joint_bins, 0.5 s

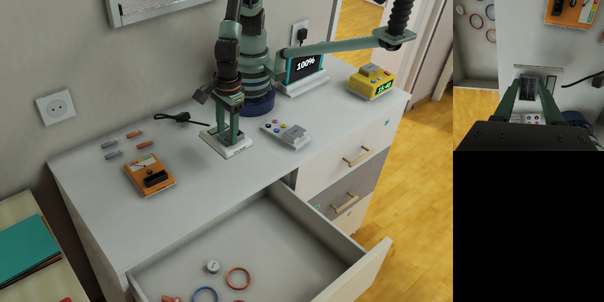R joints -49 8 128 45 -140, 215 244 916, 0 0 -100, 15 -99 0, 41. Camera 580 908 1535, -36 -66 -66, -88 48 0

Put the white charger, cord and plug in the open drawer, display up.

138 76 110 198 118 98
